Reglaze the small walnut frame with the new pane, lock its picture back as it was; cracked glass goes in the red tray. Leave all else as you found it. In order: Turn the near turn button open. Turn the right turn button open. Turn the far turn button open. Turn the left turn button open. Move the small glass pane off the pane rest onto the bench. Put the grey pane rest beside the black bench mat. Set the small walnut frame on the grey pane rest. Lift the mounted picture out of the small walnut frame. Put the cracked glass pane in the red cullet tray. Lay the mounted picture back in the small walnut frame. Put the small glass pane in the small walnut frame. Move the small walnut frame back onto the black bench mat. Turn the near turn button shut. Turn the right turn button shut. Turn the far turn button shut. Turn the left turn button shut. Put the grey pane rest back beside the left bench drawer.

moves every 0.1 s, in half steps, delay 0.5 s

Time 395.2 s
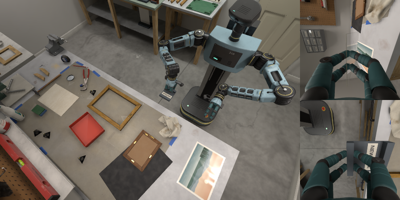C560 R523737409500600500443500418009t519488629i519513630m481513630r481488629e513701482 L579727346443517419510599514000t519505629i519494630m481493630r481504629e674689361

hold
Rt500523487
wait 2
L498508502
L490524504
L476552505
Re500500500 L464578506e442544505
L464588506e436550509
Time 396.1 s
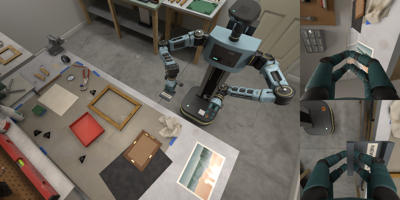C560 R523738409500600500443500418009t519488629i519513630m481513630r481488629e513701482 L579727346443517419510599514000t519505629i519494630m481494630r481505629e674689361

L470586509e446546510
L484572507500498500500
L494560508
L502552508
L504548508
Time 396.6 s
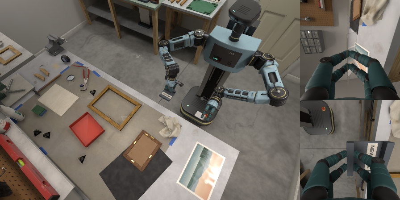C560 R523738409500600500443500418009t519488629i519513630m481513630r481488629e513701482 L574738347444517419510599514000t519505629i519494630m481494630r481505629e667695362

L506544506
L506542506502502500500e490520506
L506542506504502498500
L506540506506502496500
L506538506508500494500
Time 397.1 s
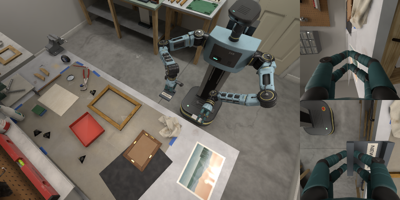C560 R523738409500600500443500418009t519488629i519513630m481513630r481488629e513701482 L571751348444517419510599514000t519505629i519494630m481494630r481505629e661703363

L506538504508500494500
L504532504508500494500t500482492i500540458m500539459r500471483
L504524504t500481491i500539459r500470481
L504514504t500478488i500537461m500536462r500467478
L504506502i500535463m500534464r500465476
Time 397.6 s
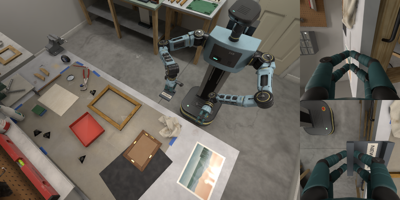C560 R523738409500600500443500418009t519488629i519513630m481513630r481488629e513701482 L572759349444520420512598516000t519506630i519495629m481495629r481506630e660706364

hold
Lt500476487i500534465m500533466
hold
hold
L500498500502500498500t500484492i500525479m500524480r500475486
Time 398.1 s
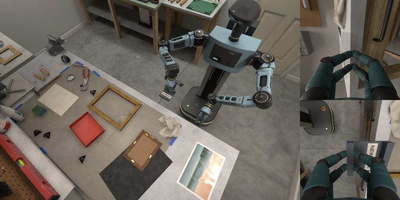C560 R523738409500600500443500418009t519488629i519513630m481513630r481488629e513701482 L572764350445525420514597520000t519509632i519499627m481499626r481509632e660708364

L500498500504498498500t500496498i500507496m500506496r500494497
L500498502504498496500t500502500i500499500m500499500r500502500
L502500502506500496500t500503500i500497500m500497500r500503500
L502500502506500496500t500506500i500494501m500493501r500507500
L502502502506500496500t500509499i500486502m500486502r500510499
Rt500523488i500462471 L506500506t500506499i500483502m500484503r500507499e496492500
L513498515t500503500i500490502m500491503r500503499
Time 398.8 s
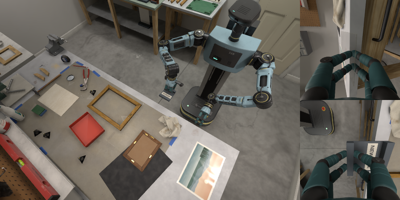C560 R523738409500600500443500418009t519488629i519513630m481513630r481488629e513701482 L572764349445527420515596522000t519511632i519497628m481497627r481511632e660708364

L523498529500500500500i500497501
L530496541
L532482545500500500500
L530462541502500498500e512482495
L521428529506500494500e521458489
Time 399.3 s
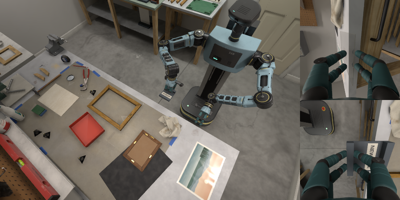C560 R523738409500600500443500418009t519488629i519513630m481513630r481488629e513701482 L573765350446530421517595525022t519519631i519481630m481482630r481520631e660707364

L515400517514500493500t500506500i500494501m500494500r500506500e533434485
L508394504524506493500t500518500i500482501m500482500r500518500
L506404494536512494500t500528500i500471500m500471500r500528500
L507430484552518498500t500534500i500464500m500464500r500535500
L507452476564526501500t500536496i500461496m500461496r500538496
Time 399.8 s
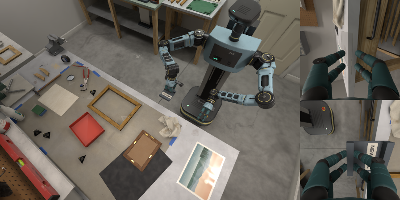C560 R523738409500600500443500418009t519488629i519513630m481513630r481488629e513701482 L578760358446532422518595526022t519519631i519481631m481481631r481519631e663705363

L507468472572530505500t500530491i500467491m500467491r500533491
L507474470576532507500t500518492i500479492r500521492
L505476470578532511500e581468516
L503474468577532513500m500496498e559472515
L502474464575532515500
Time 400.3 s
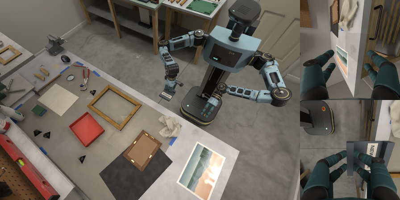C560 R523738409500600500443500418009t519488629i519513630m481513630r481488629e513701482 L580745357443553438525584548101t519560632i519443632m481443632r481557632e678692361

L502472460575530517500
L500474460575530519500
L500476462575530521500
L499480466575532523500
L501480470571530523500
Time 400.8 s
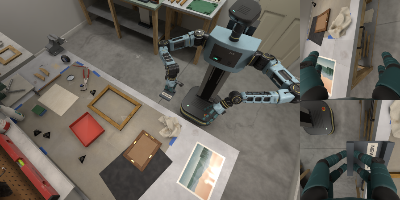C560 R523738409500600500443500418009t519488629i519513630m481513630r481488629e513701482 L581742352432572486537551578112t519578624i519422624m481422624r481578624e693687364

L501484476559526521500e438566495
L501488484543518518500e446556498
L502494492528512511500e460542500
L502498498516506507500e478528503
hold
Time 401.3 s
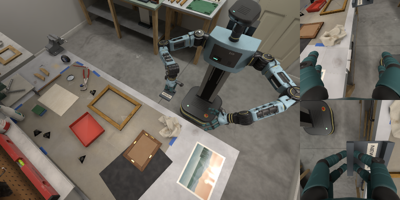C560 R523738408500600500443500418009t519488629i519513630m481513630r481488629e513701482 L581738346427559534550513585112t519578624i519422624m481422624r481578624e689697362

hold
hold
hold
hold
B504500500
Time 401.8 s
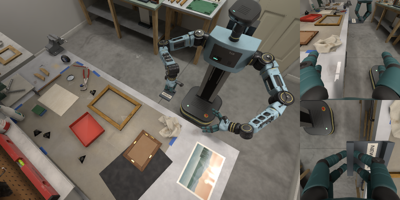C560 R523738409500600500443500418009t519488629i519513630m481513630r481488629e513701482 L581737344426544551557500582112t519578624i519422624m481422624r481578624e683705362

B510500500
B518499500
B525499500
B531499501
B537499501
B543499501
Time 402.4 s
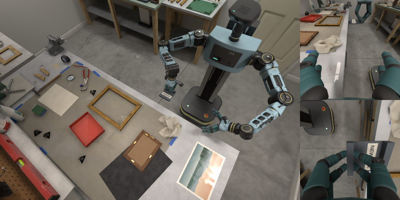C560 R523737408500600500443500418009t519488629i519513630m481513630r481488629e512701481 L580736343426544551557500582112t519578624i519422624m481422624r481578624e681705361

B548499501
B552498501
B555498500
B556498500
B557498501
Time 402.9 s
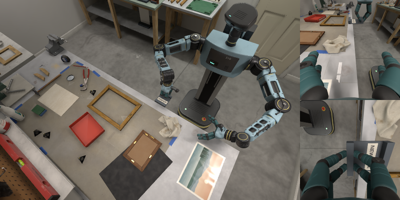C560 R512737393500600500443500418009t519488629i519513630m481513630r481488629e502701467 L570737329426544551557500582112t519578624i519422624m481422624r481578624e671705347

B558498501
B557498501
B555498501
B552499501
B548499501
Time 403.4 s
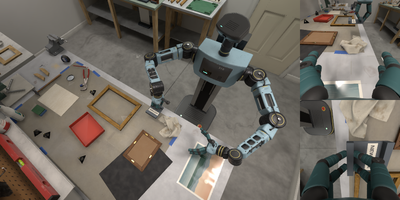C560 R495738370500600500443500418009t519488629i519513630m481513630r481488629e485701444 L553737305426544551557500582112t519578624i519422624m481422624r481578624e654705324

B543499501
B538498501
B532499500
B525499500
B518500500
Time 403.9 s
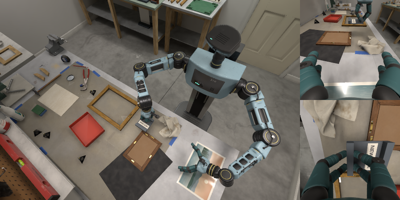C560 R478738347500600500444500417009t519488629i519513630m481513630r481488629e468701421 L536737282426544551557500582112t519578624i519422624m481422624r481578624e638705302

B511500500
hold
hold
hold
hold
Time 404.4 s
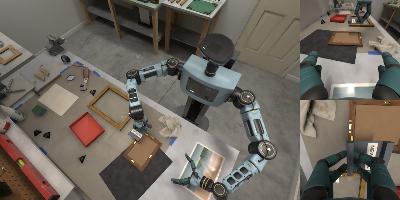C560 R469738334500600500444500417009t519488629i519513630m481513630r481488629e458701408 L527737270426544551557500582112t519578624i519422624m481422624r481578624e629705289

hold
hold
hold
hold
hold
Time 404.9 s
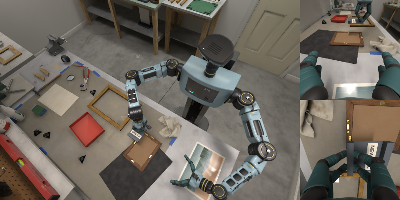C560 R469737334500600500444500417009t519488629i519513630m481513630r481488629e458701407 L527736269426544551556500583112t519578624i519422624m481422624r481578624e628705288

hold
R512502491
R529506475
R554512450i500461470m500463474r500536474
R575518427
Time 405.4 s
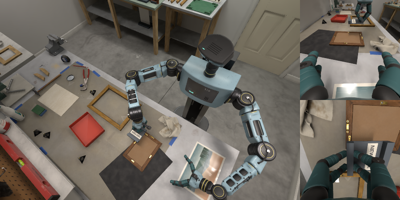C560 R469738333500600500444500417009t519488629i519513630m481513630r481488629e458701407 L527737269426544551556500583112t519578624i519422624m481422624r481578624e628705288

R592522412
R600524404498502500500
R604526402
R604526402e571502395
R604526402e578496399
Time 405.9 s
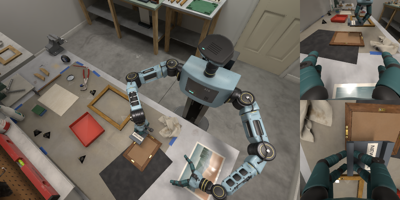C560 R475739327500600500444500417009t519488629i519513630m481513630r481488629e460702400 L527737269426544551557500582112t519578624i519422624m481422624r481578624e628705288

R602526404
R594528412498502502500
R583534424
R558544447
R535554468
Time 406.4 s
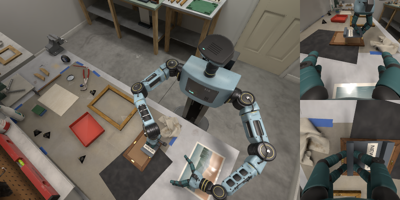C560 R495745307500600501443501418009t519488629i519513630m481513630r481488629e472703379 L527737269426544551557500582112t519578624i519422624m481422624r481578624e628705288

R515554487
R504548496
R500536502
R500524502t500517492i500469479m500470482r500529482
R500512504t500506498i500488495m500489496r500511496
